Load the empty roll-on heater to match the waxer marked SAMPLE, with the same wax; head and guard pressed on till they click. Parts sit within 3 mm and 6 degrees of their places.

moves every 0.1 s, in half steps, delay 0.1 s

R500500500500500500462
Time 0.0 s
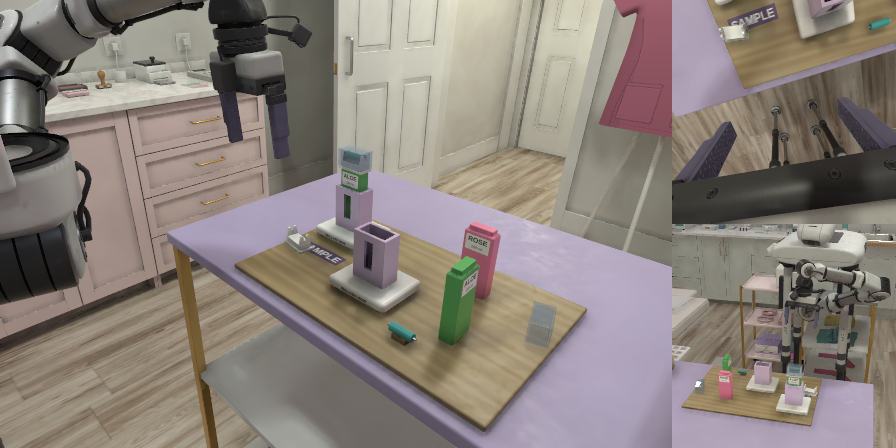C525 R472547414507600501566496425110e385516433

R508502498501504498500
R520506494500512496500
R545516486499524490500
R573524478501538484500
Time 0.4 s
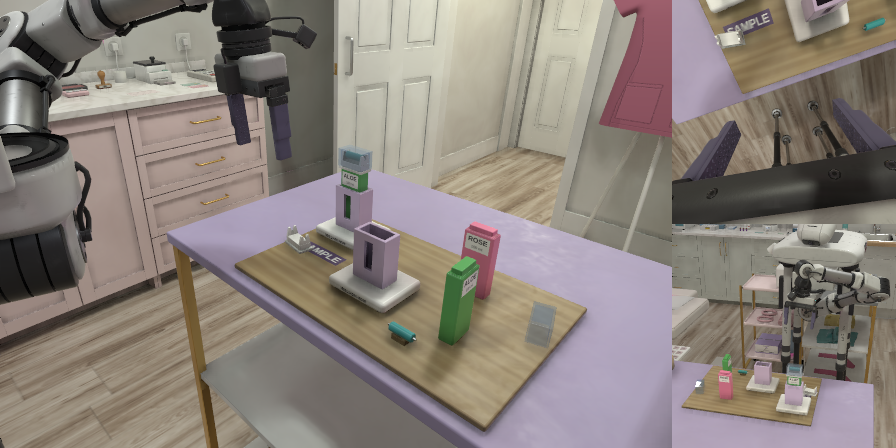C525 R475548413509600500562495421093e386517434

R594528472502552478500
R602530468503558473500
R604532467501562472500
R605532465501564472500
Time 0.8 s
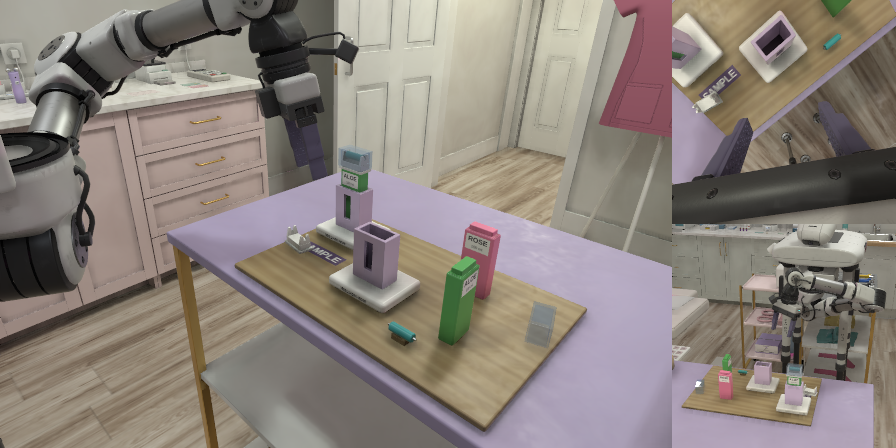C525 R494554407524597495527488404072e399524442

R606532464502564471500
R605532463502564471500
R604532464502564471500
R603532466502562471500
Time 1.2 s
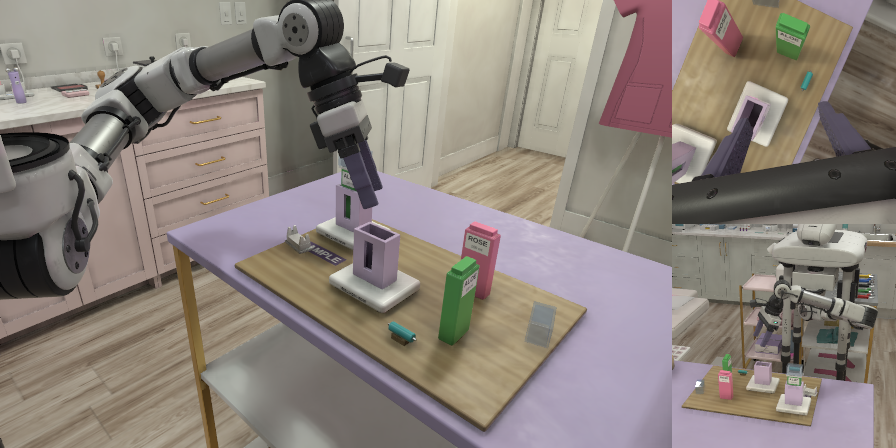C525 R516561399537591481478488403072e417537448

R600532467503558473500
R593530467502554475500
R575524472501544479500
R551516483501530487500
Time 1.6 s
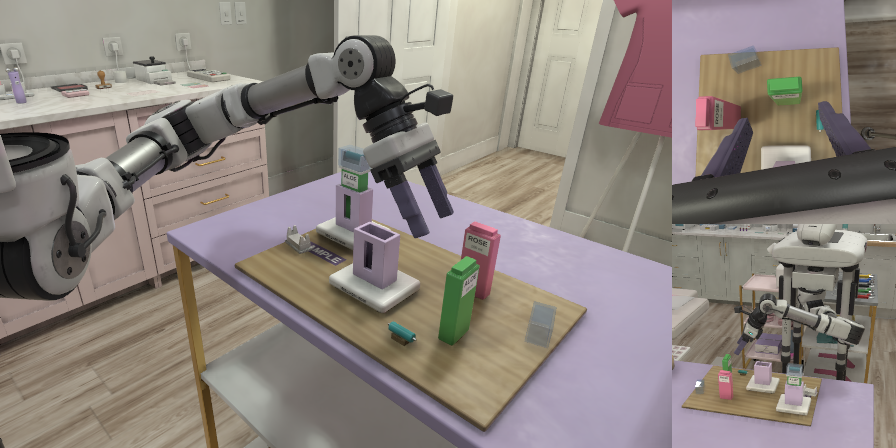C525 R535567392542584465440497420072e434550448

R527508491501516491500
hold
R503500499
hold
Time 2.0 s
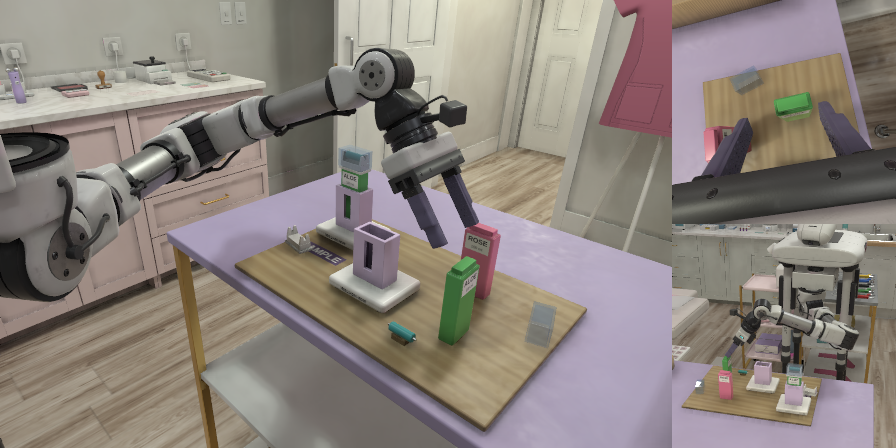C525 R540569390542582461432500427072e440555447

R500500500
R499506497
R499514494
R499532487
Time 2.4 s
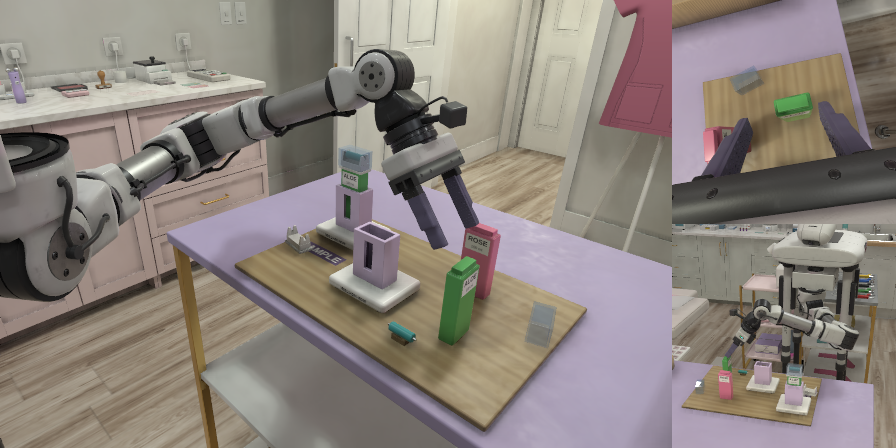C525 R541569389542582461432500427072e440555447

R501548479500498500500
R508554477
R514546478e515528495
R514534485
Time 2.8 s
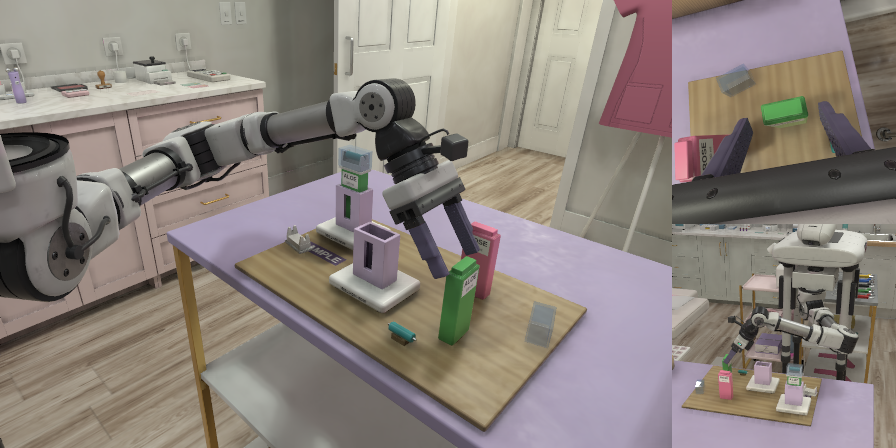C525 R541579385543582461433500426072e441559447

R511522490500500500460
R507514493500500500460
R505508496500500500460
hold
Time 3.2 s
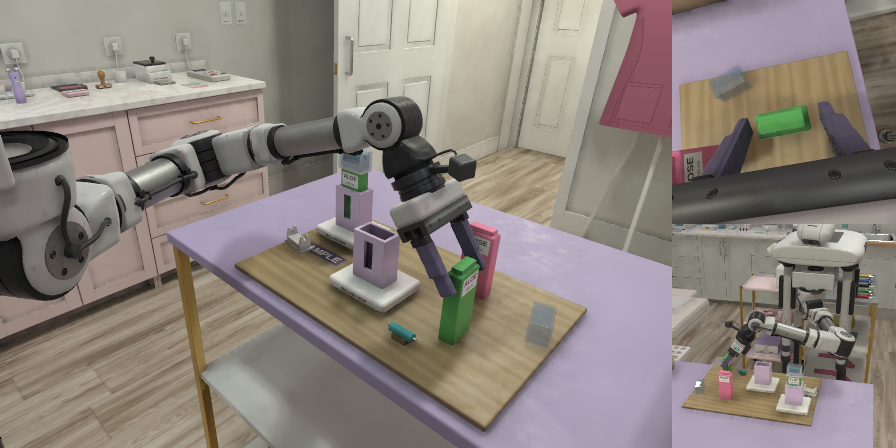C525 R544583383542582461432500426072e443562446

hold
R500500500500500500460
R500500500500500500490
R500500500500500500490
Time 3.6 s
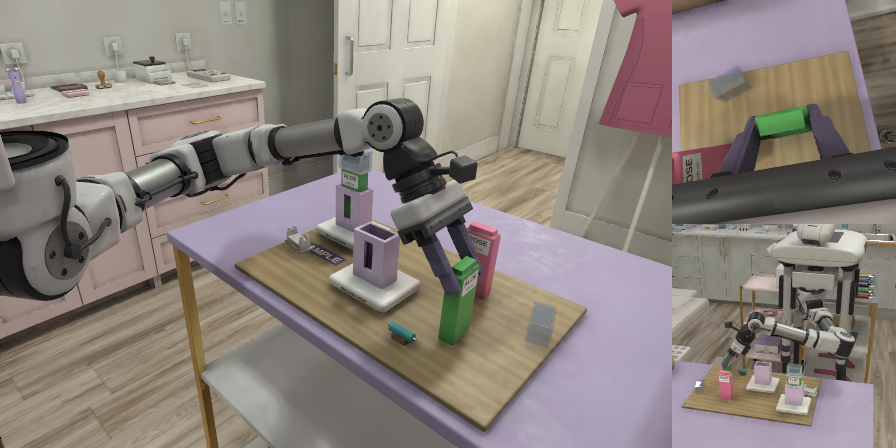C525 R544583383542582461432500426050e443562446

R500500500500500500490
hold
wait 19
R500486500
R499470502500496500500
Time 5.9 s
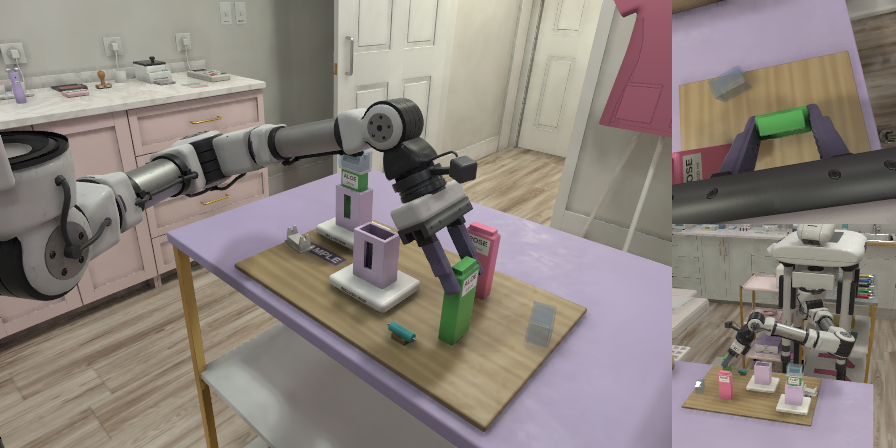C525 R544583383542582461432500426050e443562446

R494448513500482500500
R487432527500464500500
R481426540500446500500
R476432549500434500500
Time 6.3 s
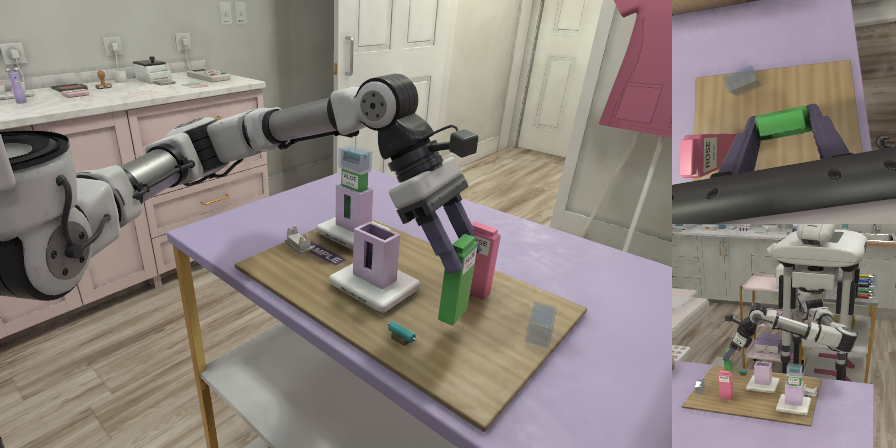C525 R543574386547582467443500418050e441555447

R473436554498428499500
R469440556498428499500
R468442558500428500500
R467446559500426500500
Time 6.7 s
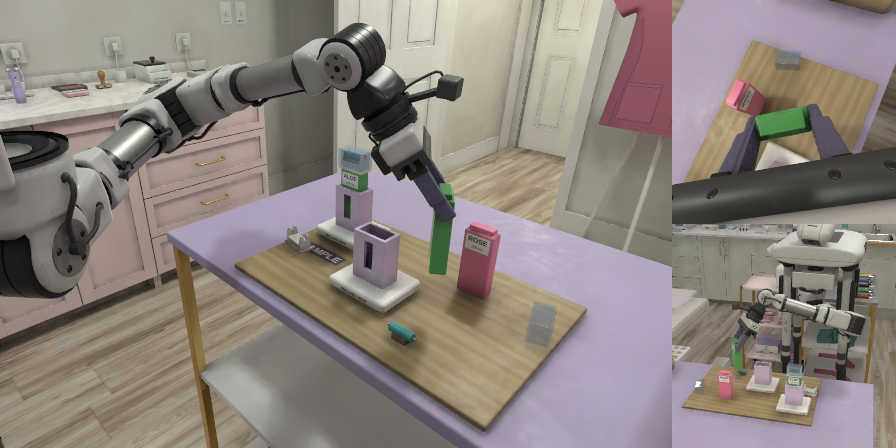C525 R537561397557582494489500401050e432539447

R463456562500426500500
R459466564500428500500e479444482
R455484566500430500500e493482493
R457500563500438500500e497498498
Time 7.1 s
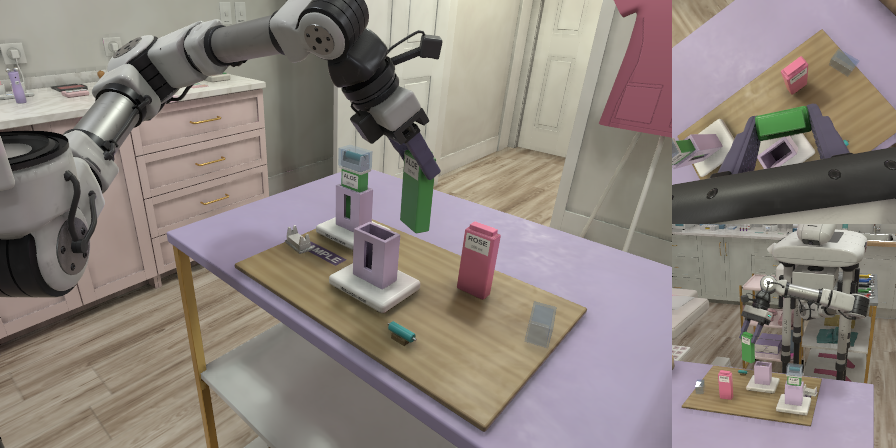C525 R529551410552582524541500409050e425524443

R469516544500456500500
R482522524500476500500
R493516507
R498506503499498502500
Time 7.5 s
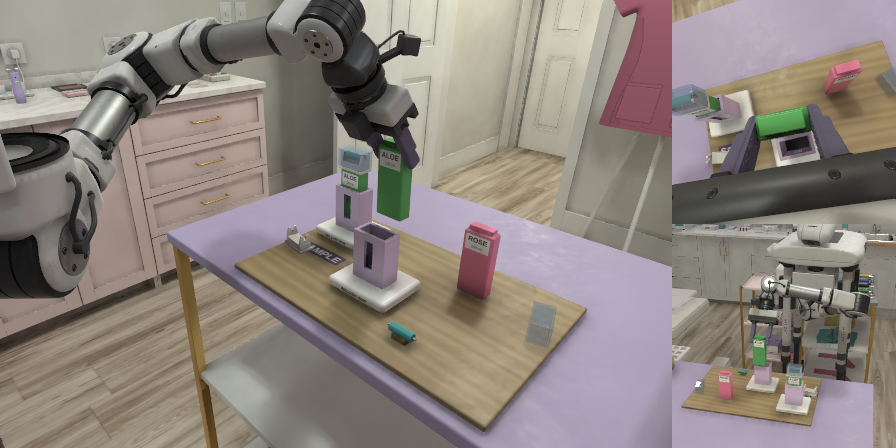C525 R523553420542582540569500427050e424524443

R500500500
hold
hold
hold
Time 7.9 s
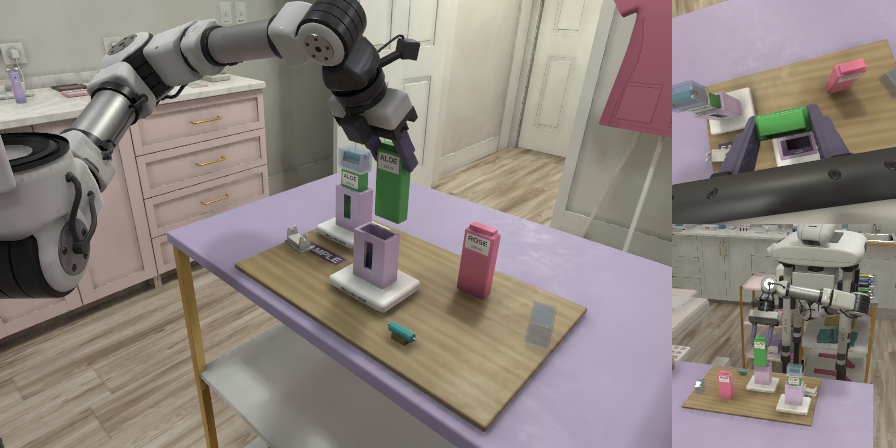C525 R523554420541582540569500428050e424524443

R492500490
R483500482500498500500
R477500476
R477504476500496500500
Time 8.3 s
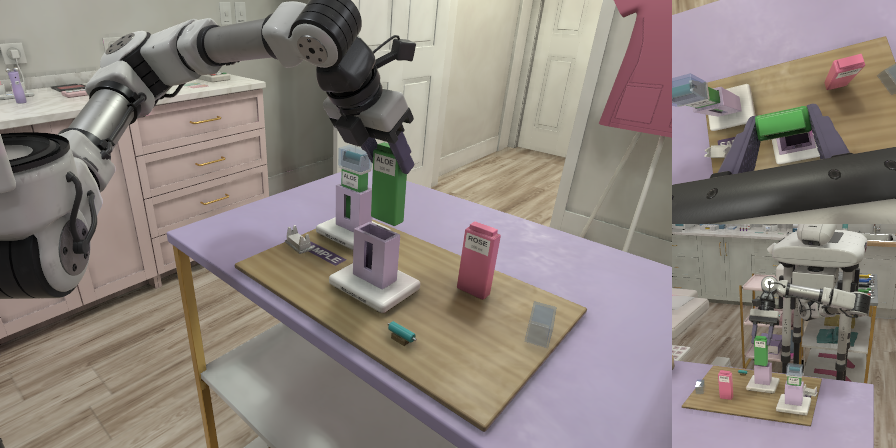C525 R520554418541582540570500429050e424524443

R483506482
R489508488
R494510494
R497512498
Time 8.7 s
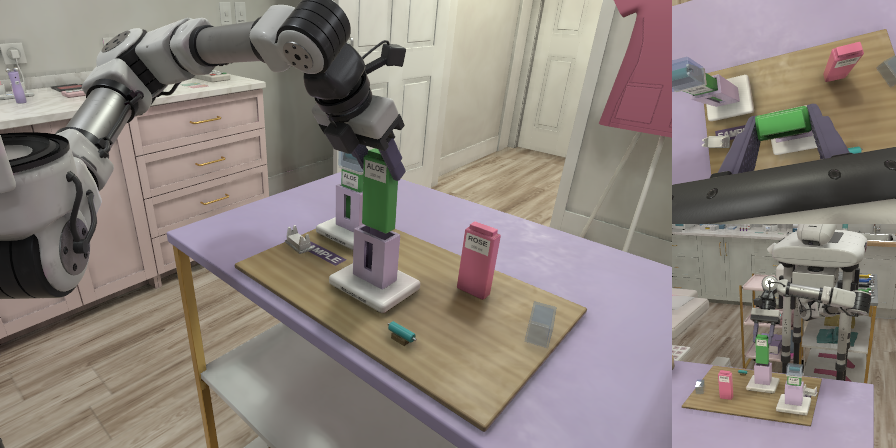C525 R517555414540582541571500430050e423523443

R498516499
R500524500
R500540500
R500554500
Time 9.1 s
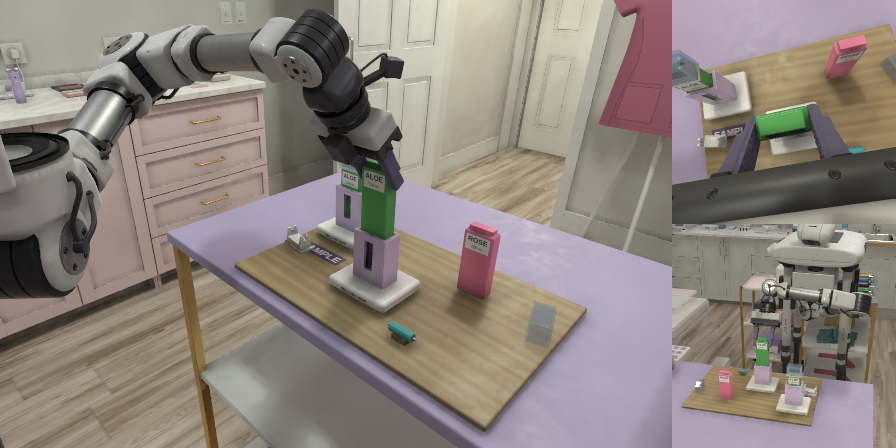C525 R517560414540582541571500430050e422524444

R500562500
R500562500
R500550500
R498534499
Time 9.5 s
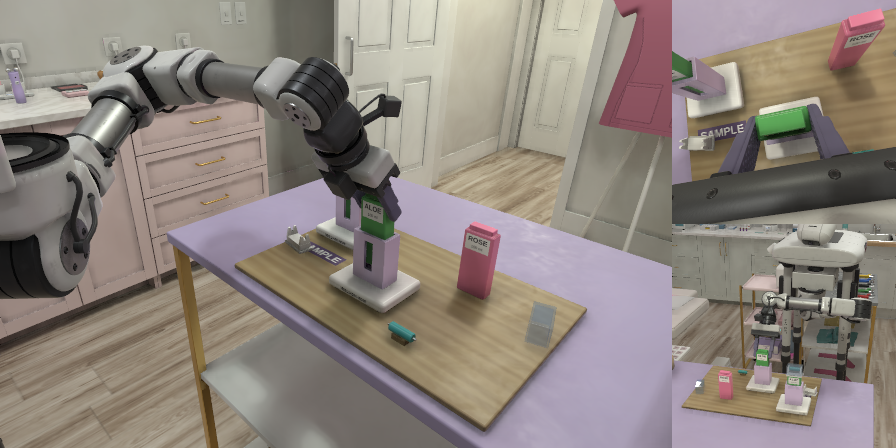C525 R517573414540582541571500430050e423529445

R498522499
R500514500
hold
R500506500500500500500
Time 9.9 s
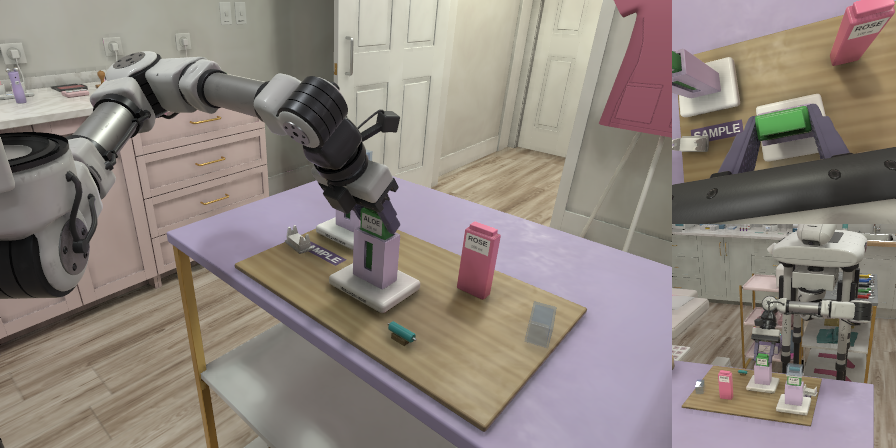C525 R517576414540582541571500430050e423531446

hold
hold
hold
hold
hold
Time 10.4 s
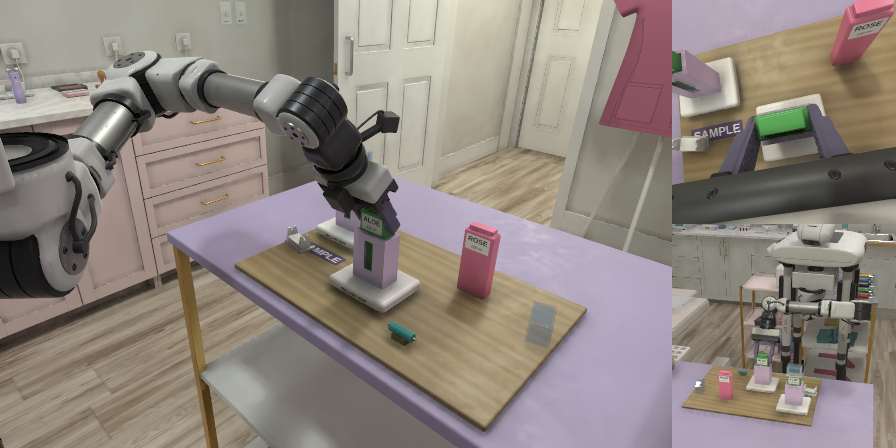C525 R517576414541582541571500430050e423531446

hold
hold
hold
hold
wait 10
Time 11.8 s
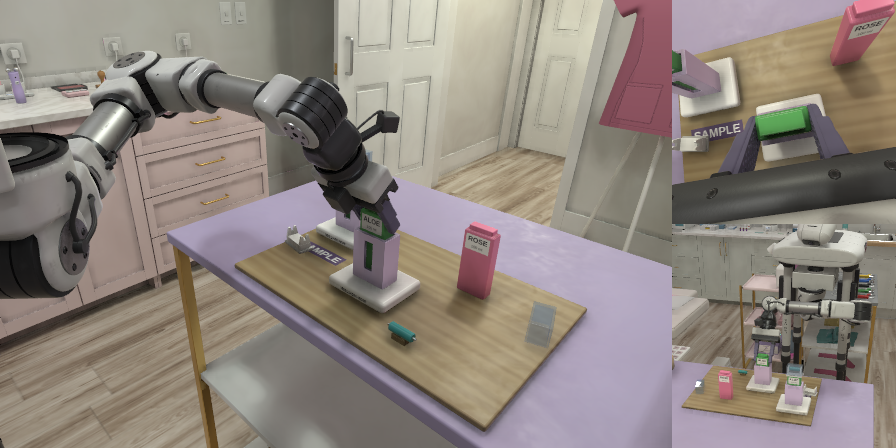C525 R517576414541582541571500430050e423531446

hold
hold
hold
hold
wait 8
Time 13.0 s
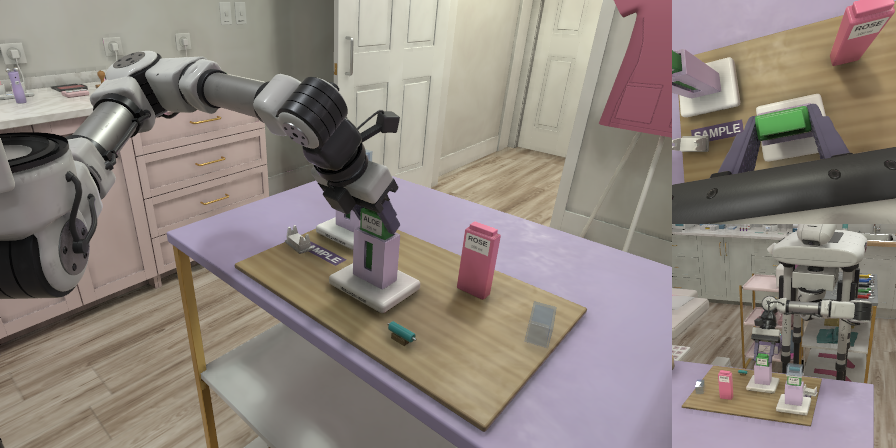C525 R517576414541582541571500430050e423531446

hold
hold
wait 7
R500500500500500500500
hold
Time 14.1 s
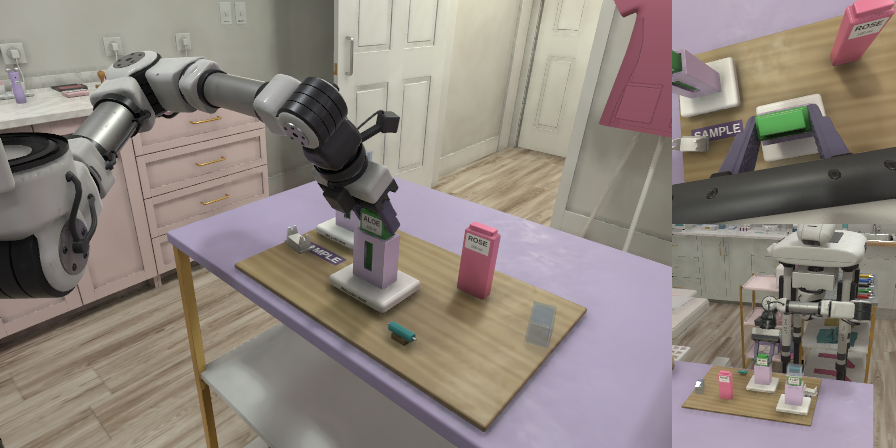C525 R517576414541582541571500430050e423531446

hold
hold
R500500500500500500512
hold
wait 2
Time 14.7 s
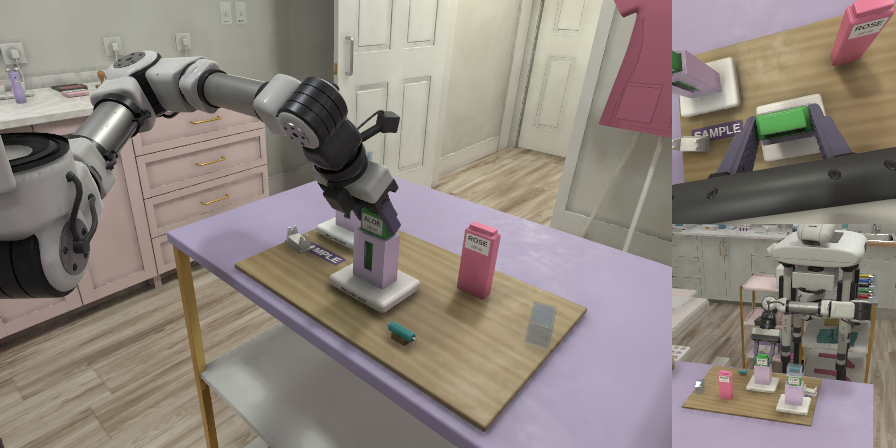C525 R517576414540582541571500430059e423531446

hold
R502492501
R502478501
R500450500
R497426501499502502500
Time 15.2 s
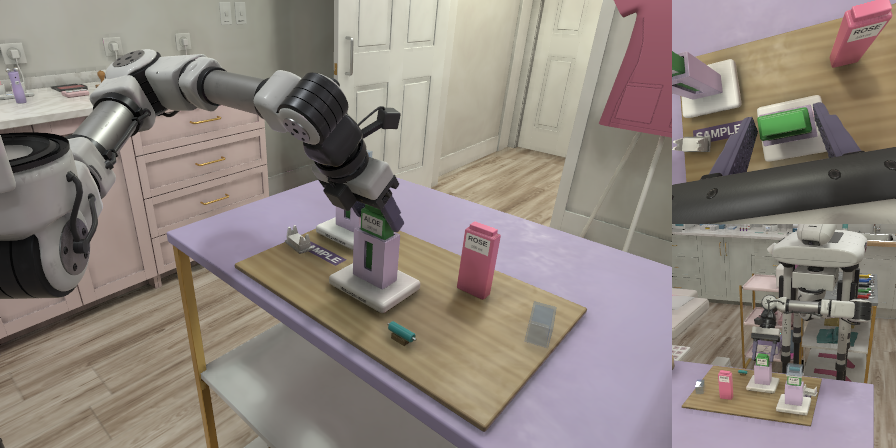C525 R517574414541582541571500430062e423530445

R481422514499504502500
R461436532499506502511
R439466551497508501500
R426500560497508501500
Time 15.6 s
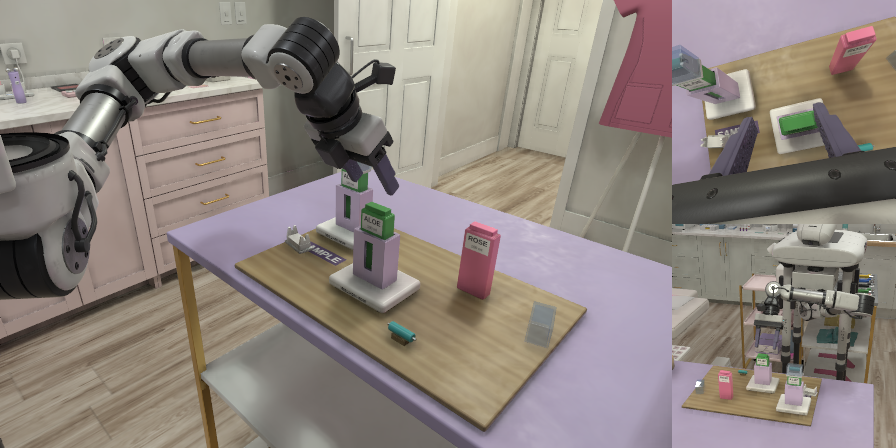C525 R513560417541582540569501428062e416526444

R425530561500508500500
R430550557499508502500
R435564553499508502500e408582488
R438572548499508502500
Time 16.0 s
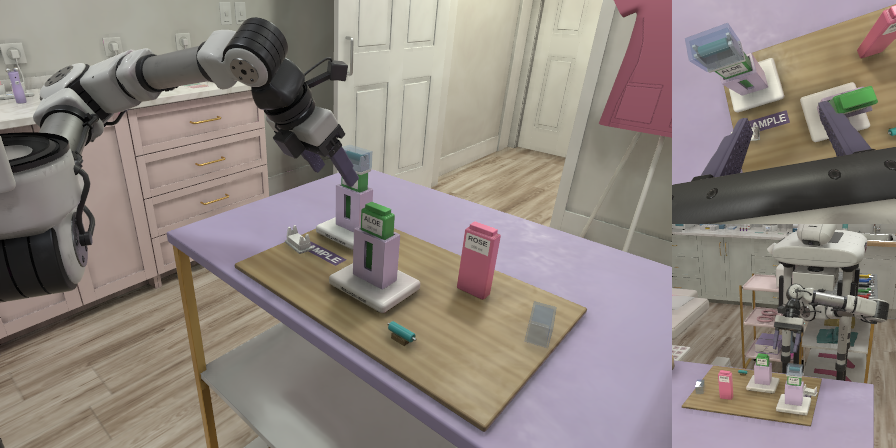C525 R498564429543583536564500424073e394538444

R442576546501508503500
R443578544501508503500
R446574544499508502500
R449568539499506502500
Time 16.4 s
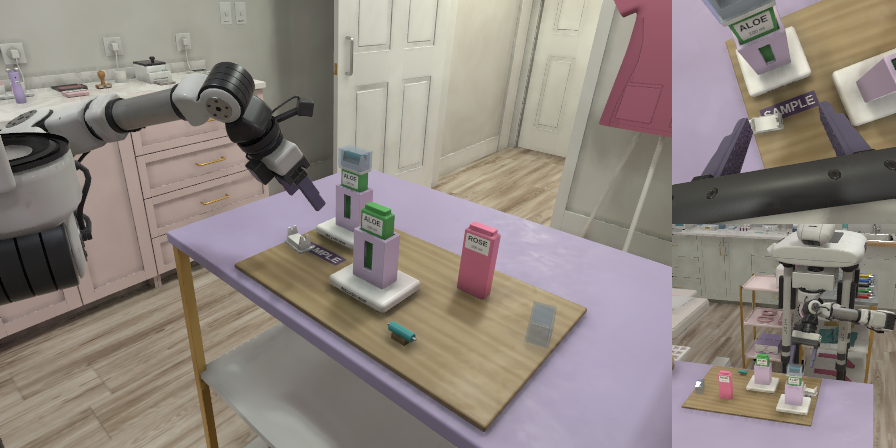C525 R486579439544583533560500420073e376555439

R462552530499504502500
R476534518
R489516510500502500500
hold
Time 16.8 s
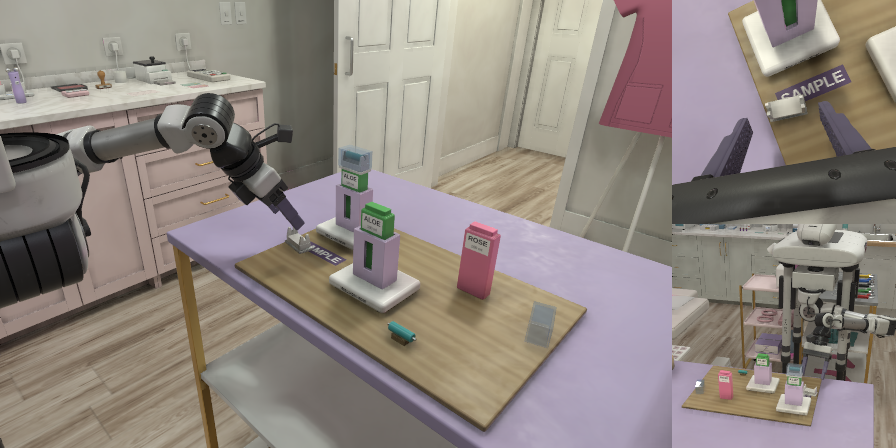C525 R478590446545584531557500418073e365565432

hold
hold
R504514500500498500500
R512528500
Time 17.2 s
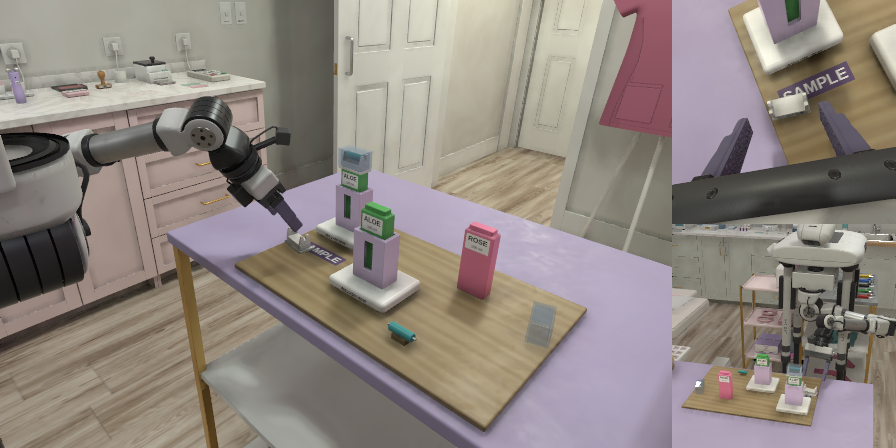C525 R478591446545584530556500417073e365566432

R520544506500498500500
R526550512
R520542513
R513528509500500500460
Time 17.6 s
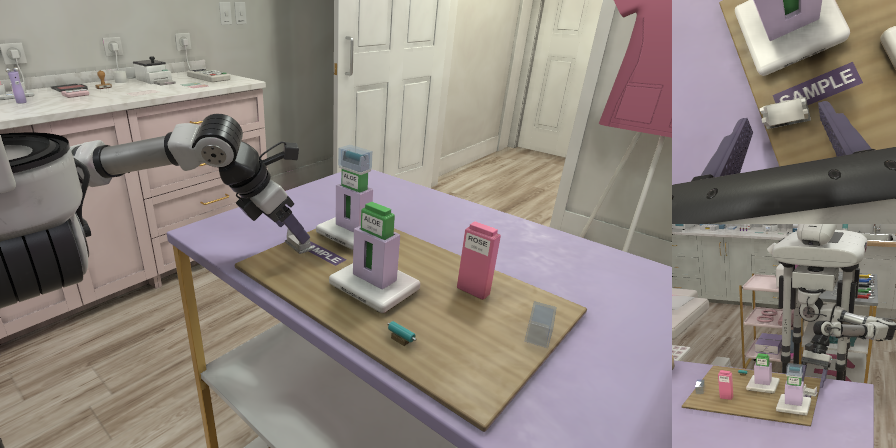C525 R481599447545584531557500418073e368569433

R507514504500498500460
R503508502500498500460
hold
R500500500500500500460
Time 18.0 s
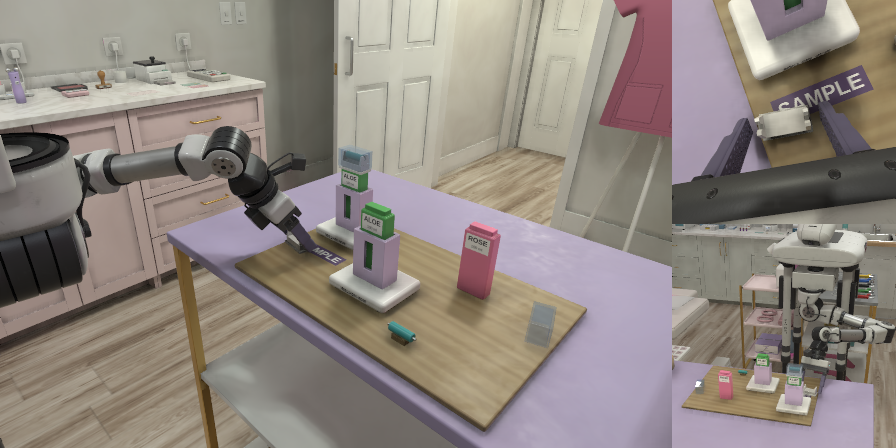C525 R483603449545584531558500418070e369571434

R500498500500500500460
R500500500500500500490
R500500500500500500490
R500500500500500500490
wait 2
